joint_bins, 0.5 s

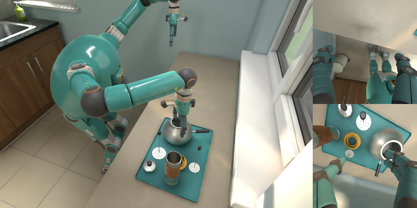R joints 124 83 -88 89 108 -93 -71, 536 -340 210, -1 1 -100, -24 97 1, 84, tips 0 -52 146, 12 50 146, -12 50 146. L joints 154 81 -99 101 124 -100 141, 447 239 335, 0 0 -100, 0 -100 0, 126, tips 0 75 145, 12 -74 147, -12 -74 147. Torso joints 394. Base. Camera 516 -869 792, -11 74 -67, 99 15 0

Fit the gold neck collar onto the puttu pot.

96 131 107 115 120 173 83 170 128 128 128 128 128 128 128 128 128 128 128 128 128 128 128 128 255 128 128 128 128 128 128 128 128 128 127 128 128 128
